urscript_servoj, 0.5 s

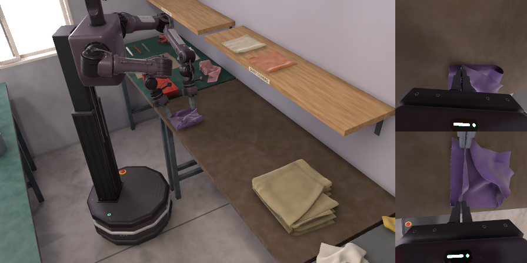R joints 76 -15 -120 95 -82 -35 168, 318 57 26, 39 -11 -91, 57 -75 34, 5. L joints 71 47 -102 101 -49 -11 -14, 445 125 28, 10 -29 -95, 46 -83 31, 2. Torso joints 767. Base. Camera 646 -1655 1176, -8 80 -59, 100 5 -7
servoj([1.3286, -0.2598, -2.0968, 1.6625, -1.4267, -0.6024, 2.9318]) # right
rq_move(244) # right
servoj([1.2363, 0.8201, -1.7862, 1.7678, -0.8508, -0.1970, -0.2458]) # left
rq_move(251) # left
set_torso([0.767])
set_base([0.000, 0.000, 0.0000])

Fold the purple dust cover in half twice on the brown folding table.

servoj([1.3263, -0.2655, -2.0912, 1.6628, -1.4355, -0.5962, 2.9365]) # right
rq_move(226) # right
servoj([1.2378, 0.8208, -1.7858, 1.7670, -0.8491, -0.1993, -0.2469]) # left
rq_move(255) # left
set_base([0.000, 0.000, 0.0003])
